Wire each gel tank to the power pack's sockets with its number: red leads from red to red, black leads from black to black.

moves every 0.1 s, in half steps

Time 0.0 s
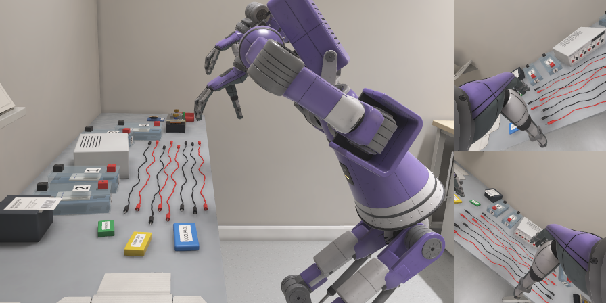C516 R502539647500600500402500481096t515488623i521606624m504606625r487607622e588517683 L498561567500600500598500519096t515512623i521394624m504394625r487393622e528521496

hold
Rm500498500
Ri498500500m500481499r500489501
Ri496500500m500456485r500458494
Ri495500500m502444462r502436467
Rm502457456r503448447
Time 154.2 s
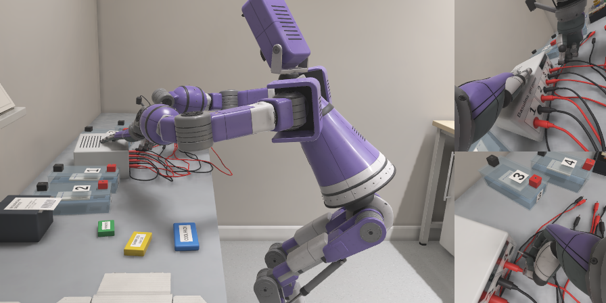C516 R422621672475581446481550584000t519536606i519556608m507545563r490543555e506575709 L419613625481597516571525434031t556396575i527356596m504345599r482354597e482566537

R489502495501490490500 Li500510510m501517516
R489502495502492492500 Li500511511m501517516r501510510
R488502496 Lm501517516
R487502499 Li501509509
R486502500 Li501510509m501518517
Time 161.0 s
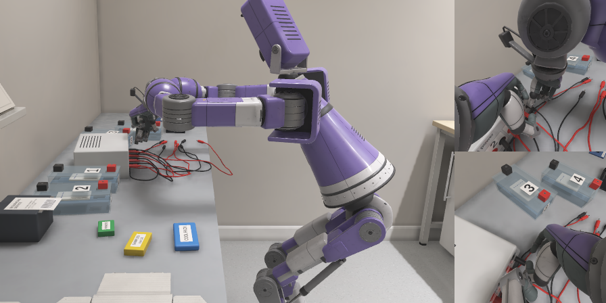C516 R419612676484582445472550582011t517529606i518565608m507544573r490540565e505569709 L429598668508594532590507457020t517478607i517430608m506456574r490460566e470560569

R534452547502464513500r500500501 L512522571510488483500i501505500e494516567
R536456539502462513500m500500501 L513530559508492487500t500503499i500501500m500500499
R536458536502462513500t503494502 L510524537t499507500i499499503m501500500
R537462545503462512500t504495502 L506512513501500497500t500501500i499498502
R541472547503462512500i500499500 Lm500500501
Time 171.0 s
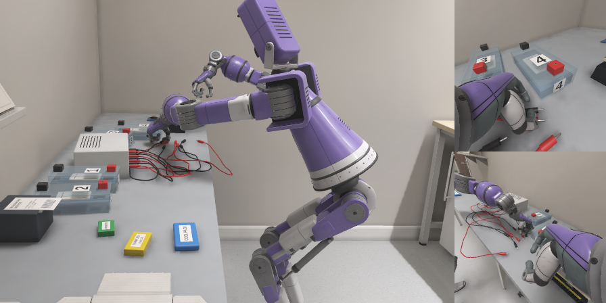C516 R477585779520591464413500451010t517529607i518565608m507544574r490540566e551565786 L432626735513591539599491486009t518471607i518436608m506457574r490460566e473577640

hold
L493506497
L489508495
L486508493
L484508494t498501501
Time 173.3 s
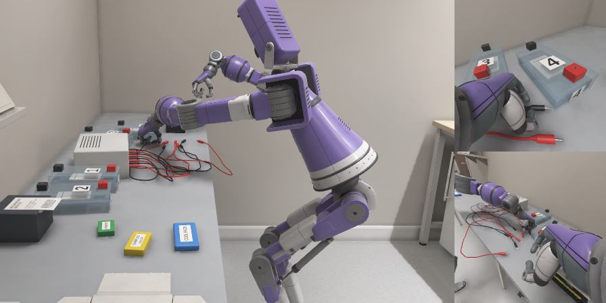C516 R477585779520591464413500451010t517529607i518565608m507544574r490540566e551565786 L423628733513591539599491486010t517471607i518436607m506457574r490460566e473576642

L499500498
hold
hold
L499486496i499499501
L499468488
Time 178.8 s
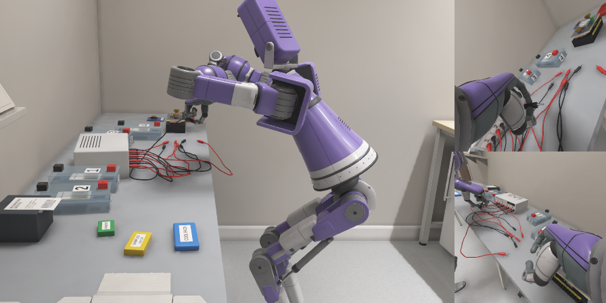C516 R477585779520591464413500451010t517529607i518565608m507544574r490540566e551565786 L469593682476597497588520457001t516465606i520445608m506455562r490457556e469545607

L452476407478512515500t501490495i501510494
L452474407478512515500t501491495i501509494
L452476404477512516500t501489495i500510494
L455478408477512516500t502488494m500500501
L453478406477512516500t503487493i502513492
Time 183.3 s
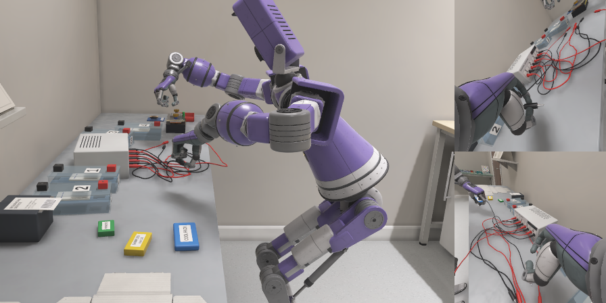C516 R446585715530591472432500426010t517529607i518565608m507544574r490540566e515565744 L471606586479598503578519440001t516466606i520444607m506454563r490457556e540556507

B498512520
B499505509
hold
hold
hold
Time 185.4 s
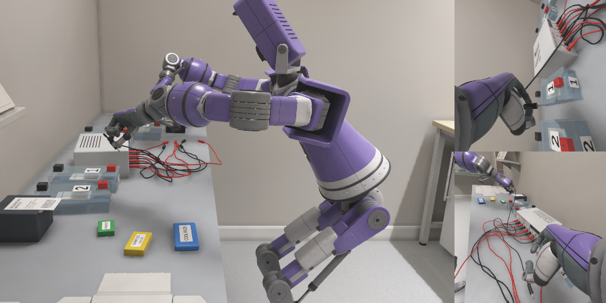C516 R443585707531591473435500424010t517529607i518565608m507544574r490540566e511565739 L420587571442576471559515421001t515465606i519445608m506454563r490457556e515547517

L397498526477510523500e432502560
L396506532476512521500
L397512533476512521500t505485492i503513492
L400518534477512523500
L404524533477510523500
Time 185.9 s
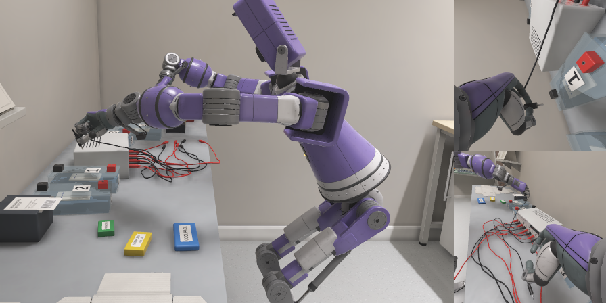C516 R443585707531591473435500424010t517529607i518565608m507544574r490540566e511565739 L392587578426556464548508413001t515465606i519445608m506454563r490457556e498550535

L414534534479510519500
L431538530484508516500
L453540520491504511500
L475538510494502506500
L491524504
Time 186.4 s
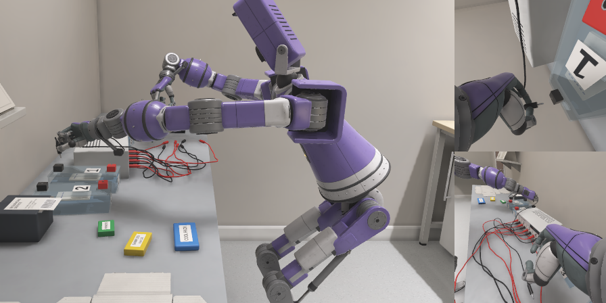C516 R443585707531591473435500424010t517529607i518565608m507544574r490540566e511565739 L374596586416540462542501409001t516465606i519445608m506454563r490457556e489560552

Lt502489495i502510495
Lt502493497i501506497m500500499
hold
hold
hold
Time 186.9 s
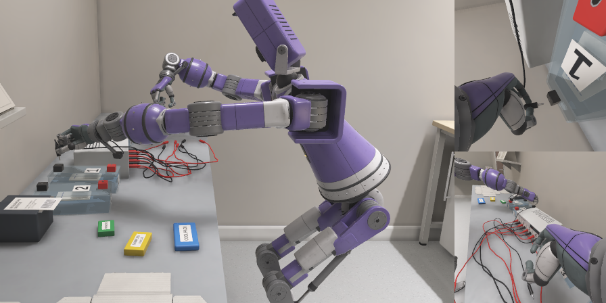C516 R443585707531591473435500424010t517529607i518565608m507544574r490540566e511565739 L373597586416539462542501409001t516466607i519445608m506454562r490457556e489561553

hold
L497506507502500506500
L493512507502500513500t502493497i501506497m500500501
L493518504500500514500
L495518503499500513500t502494498i501505498
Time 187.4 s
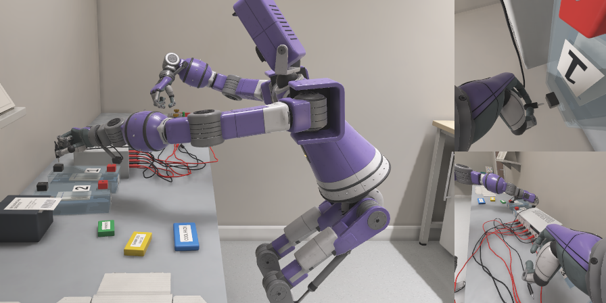C516 R443585707531591473435500424010t517529607i518565608m507544574r490540566e511565739 L372599587414535462541504409001t516466607i519445608m506454562r490457556e490569553

L498516501t502495498i501504498m500501501
L500514500r500501501
L499508498m500501502
Lt501495498r500501502
L501504497m500500502
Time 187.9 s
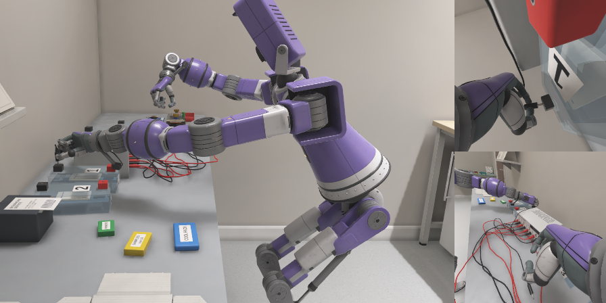C516 R444585707531591473435500424010t517529607i518565608m507544574r490540566e511565739 L372601587413531462541505409001t516466607i519444608m506456564r490458557e490573554

L502504496t502494497i501505497m500500501
L504504495i501506497m500500499
L504504495t502493497r500500499
L504504495i501507497m500499498r500499498
L503506493t501492496i501507496
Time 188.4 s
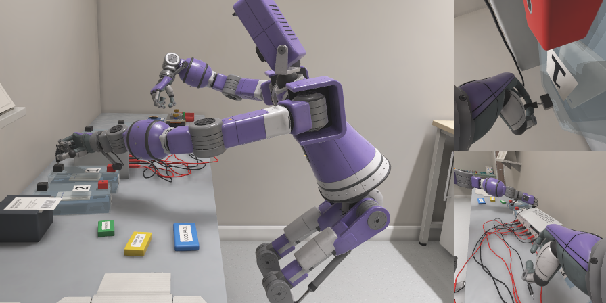C516 R444585707531591473435500424010t517529607i518565608m507544574r490540566e511565739 L373602587413531462541505409001t517465607i519444608m506455564r490457557e491574552

hold
hold
L501502497
hold
Lt502491495i502510495
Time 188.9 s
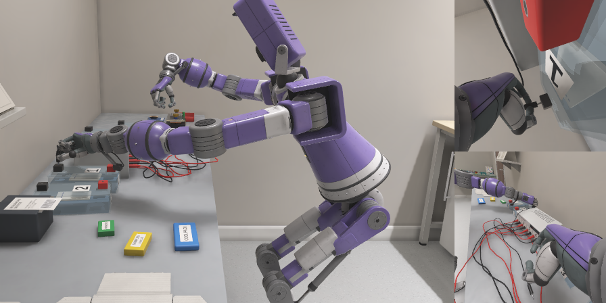C516 R444585707531591473435500424010t517529607i518565608m507544574r490540566e511565739 L373602586413531462541505409001t517465606i519444608m506455563r490457556e491574552

L501502494t503483491i504516490m500501501r500501501
L501504494t504476484i505522483
L503504493
L503504493m500500499r500499500
L501506494m500499499
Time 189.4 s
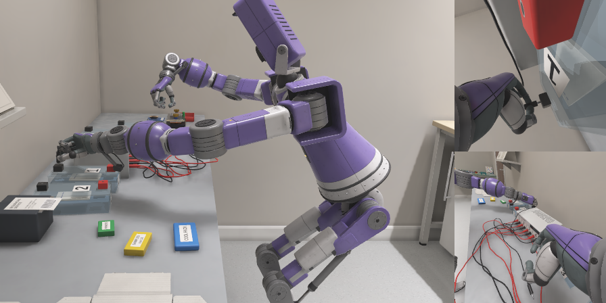C516 R444585707531591473435500424010t517529607i518565608m507544574r490540566e511565739 L373602586413531462541505409000t518464606i519444608m506456564r490458557e491574551

L501510497500500500500t503477484i505523483r500499499
L501514497
L501516497
L501520497
L502524496
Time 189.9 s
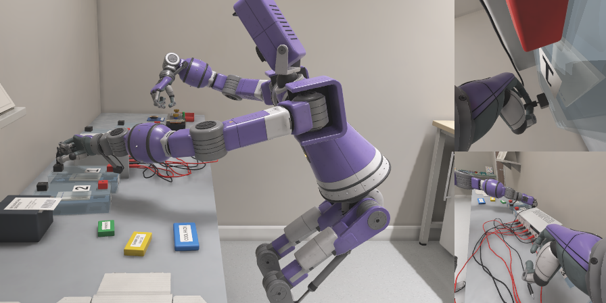C516 R444585707531591473435500424010t517529607i518565608m507544574r490540566e511565739 L373603585412530463541506409000t517463606i519444608m506455563r490457556e492576552

L502526496
L502524496
L502522496
hold
hold
L502516496t504480487i505521486m500500499
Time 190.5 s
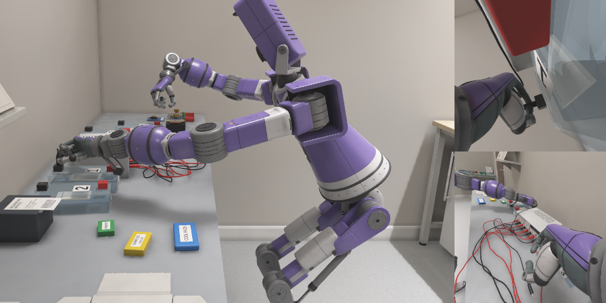C516 R444585707531591473435500424010t517529607i518565608m507544574r490540566e511565739 L373604585412530463541506409000t516463606i518444609m506455563r490457556e492577552

L502512496t504484490i504517489r499500499
L502508496t503489493i503514492
L502504496t502492496i502511495
L501502494t502494497i502509496
L499502496t501495497i501508496
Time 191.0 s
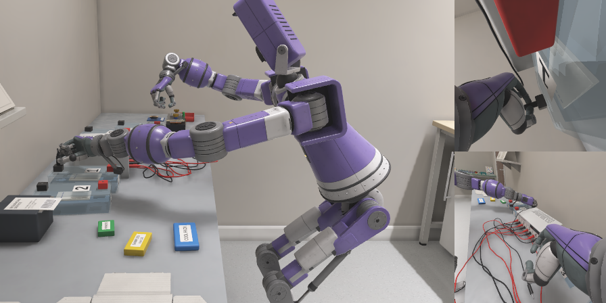C516 R444585707531591473435500424010t517529607i518565608m507544574r490540566e511565739 L374604586412531463541506409000t517464607i518443609m506455562r489457555e492576551

L499502496t501495497i501507496m500500501r501500501
Lt501496498i501506497m500500502r501501502
Lm500501503r500501503
Lt500497498m500501503r500501503
L500500500500500500500i501505497m500501503r500501503
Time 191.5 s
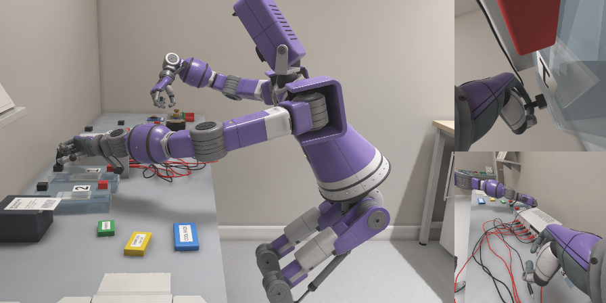C516 R444585707531591473435500424010t517529607i518565608m507544574r490540566e511565739 L374604586412531463541506409000t517465607i518443609m506456565r490458558e492576551

Lm500500503
Li501505498m500500502r500501502
hold
L500500500
hold
hold
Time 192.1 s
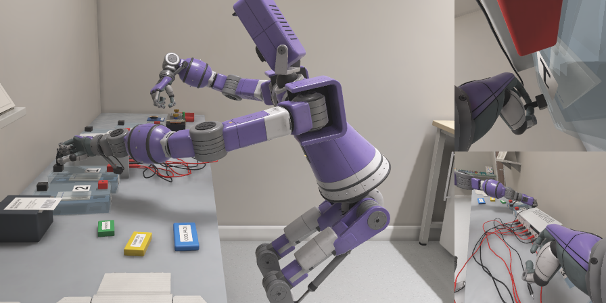C516 R443585707531591473435500424010t517529607i518565608m507544574r490540566e511565739 L373604586412531463541506409000t517465607i518443609m506456567r490459560e492576552

hold
Lm500500501
L501502497t501497499i501504498m500500502r500500501
L502504496t500501500i500498499r500501503
Lt500505501i499493499m500500502r500501505
L501504497t500506500i499493499m500500502
Li499494499m500500502r500500503
L502498503500498500500t500502499i499495499m500500502
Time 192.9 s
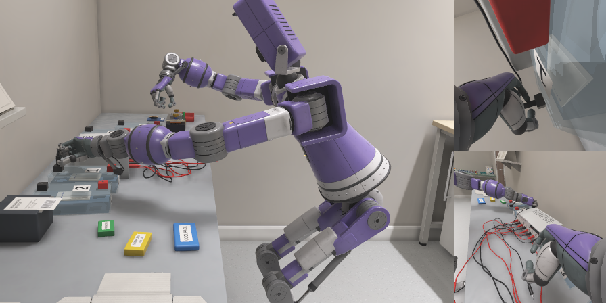C516 R443585707531591473435500424010t517529607i518565608m507544574r490540566e511565738 L374605585413531463541506409009t517471607i518437608m507456571r490460565e492577551

L524484518502498499500m500500502
L547470531505498497500m500500503
L550466534514494488500i500499500
L537474530524488482500i500501500
L526480531529486478500i500502500
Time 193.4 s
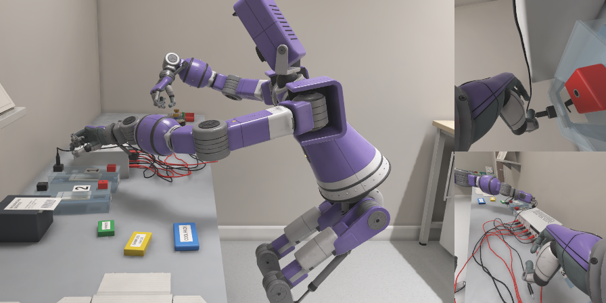C516 R444585707531591473435500424010t517529607i518565608m507544574r490540566e511565739 L384599592418543462548513413011t517471606i517433607m507456574r490460566e494574545

L520484530528486477500
L518484531528484477500
L517488532529486478500
L515488533529486478500
L515490533529484478500
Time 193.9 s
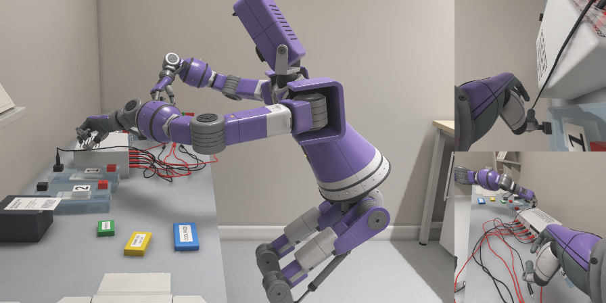C516 R443585707531591473435500424010t517529607i518565608m507544574r490540566e511565739 L389596601435568466562522425010t517471606i517435607m507456574r490460566e492570549

L515492533528484477500
L515494533529486478500
L514494532529486478500
L515494533529486478500
L514494532527486479500e492488520
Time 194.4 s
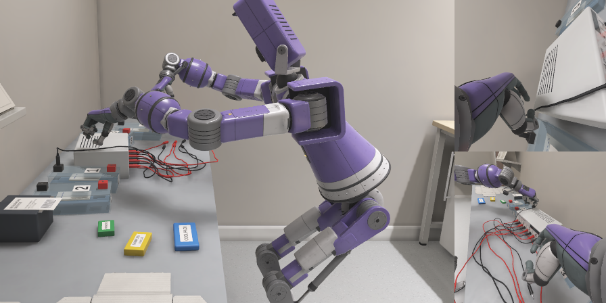C516 R443585707531591473435500424010t517529607i518565608m507544574r490540566e511565739 L394595610454587479576526440010t517471606i517435607m507456574r490460566e489569555

L514494532527486479500
L514494532528484477500
L514496532528486477500
L514496532529486478500
L516498530529486478500
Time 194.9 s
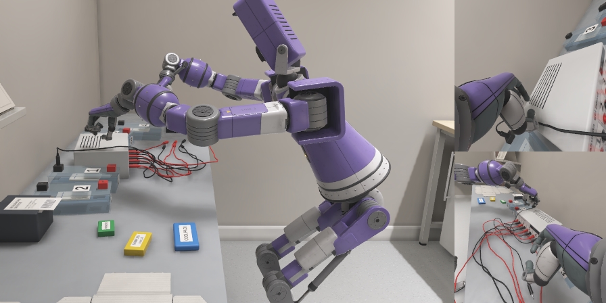C516 R443585707531591473435500424010t517529607i518565608m507544574r490540566e511565739 L398594619475597498588522457010t517471606i517435607m507456574r490460566e487567560

L516498530529484478500
L514496532529484478500
L514496532529486478500
L514498532529486478500
L516498530527486479500
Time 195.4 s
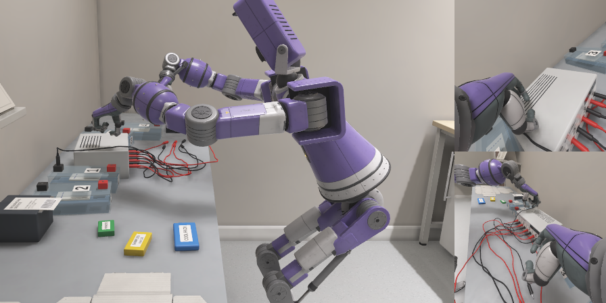C516 R443585707531591473435500424010t517529607i518565608m507544574r490540566e511565739 L403594628494597521596512474010t517471606i517435607m507456574r490460566e487568565

L516498530529486478500
L517498532528486477500
L516498530524486479500
L510498522515492487500
hold
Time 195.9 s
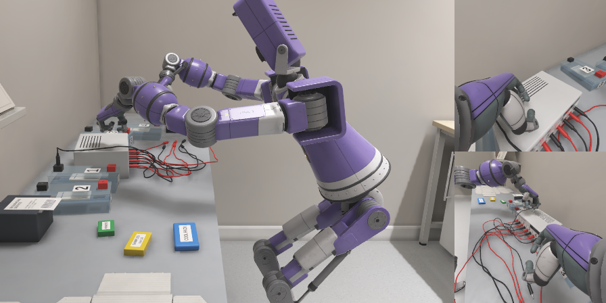C516 R443585707531591473435500424010t517529607i518565608m507544574r490540566e511565739 L407593635506592540599500485010t517471606i517435607m507456574r490460566e486570568

hold
hold
B499498496
B497493485
B494485468
B491477453
